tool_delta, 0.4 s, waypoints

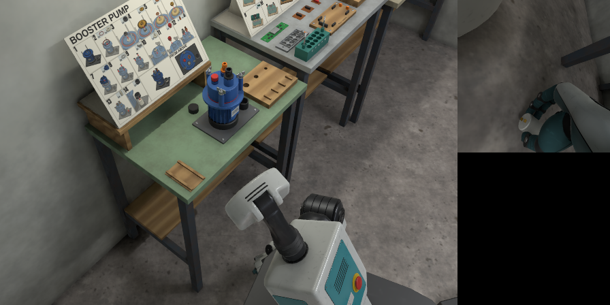R 152 1844 840, 5 96 28, -90 16 -40, 24, tips 15 25 124, 24 64 126, 7 65 125, -9 41 57, -21 41 52. Base. Camera 1898, 0 77 63, 100 0 0

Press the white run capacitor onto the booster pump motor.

R498499493500499500485t503518495i498489497m500492497r499503499l500500500 B500500500
